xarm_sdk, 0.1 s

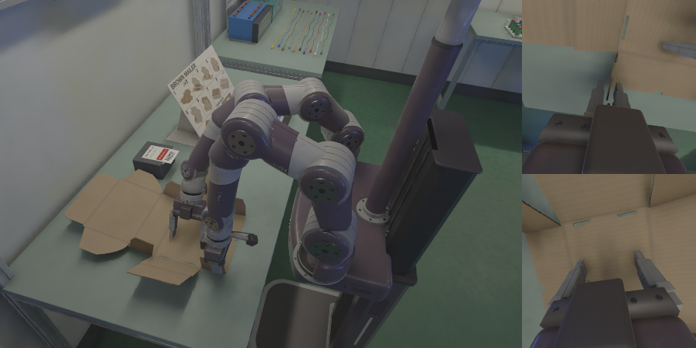R 456 80 799, -1 43 -90, 100 2 0, 88. L 321 170 832, 2 1 -100, 1 -100 -1, 21. Base. Camera 129 670 1679, 14 -72 -68, -97 -24 6
right.set_servo_cartesian([456.0, 80.3, 799.5, 180.0, -25.5, 91.4])
right.set_gripper_position(794)
left.set_servo_cartesian([321.5, 169.7, 831.7, -179.6, -1.0, 0.5])
left.set_gripper_position(186)
base.move(0.0, 0.0, 0.0)

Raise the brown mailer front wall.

right.set_servo_cartesian([455.4, 80.0, 790.2, 179.9, -25.1, 91.4])
left.set_servo_cartesian([322.5, 170.0, 831.6, -179.6, -0.6, 0.5])
left.set_gripper_position(173)
base.move(0.1, 0.1, 0.0)
